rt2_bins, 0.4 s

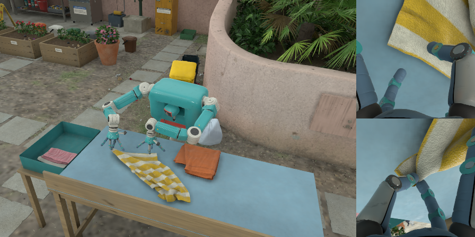R 573 -274 855, 27 4 -96, 96 11 27, 0, tips 0 -4 123, 85 0 118, 0 10 124, -83 0 119. L 472 -23 852, 5 0 -100, 96 28 5, 45, tips 0 29 123, 96 0 109, 0 -29 123, -96 0 109. Base. Camera 1798 694 2095, -78 -31 -54, -40 92 5

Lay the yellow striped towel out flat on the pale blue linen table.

0 128 128 128 128 128 128 255 128 128 128 128 128 128 128 128 128 128 128 128 123 127 125 129 128 139 163 128 128 128 128 128 128 128 128 128 128 128 128 128 128 128
